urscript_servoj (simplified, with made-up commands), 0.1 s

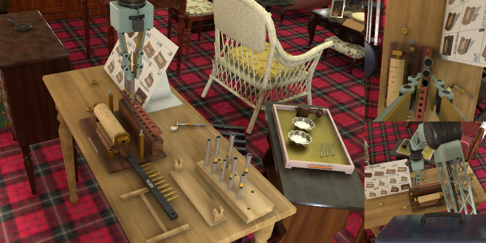R joints -8 37 103 -1 40 -81, 786 102 1005, 0 -1 -100, 100 -2 0, 15. Torso joints 154. Camera 295 -1013 1648, 44 69 -57, 86 -50 7
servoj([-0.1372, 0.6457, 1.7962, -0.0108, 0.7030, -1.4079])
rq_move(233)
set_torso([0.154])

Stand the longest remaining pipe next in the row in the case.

servoj([-0.1369, 0.6467, 1.7968, -0.0100, 0.7011, -1.4088])
rq_move(215)
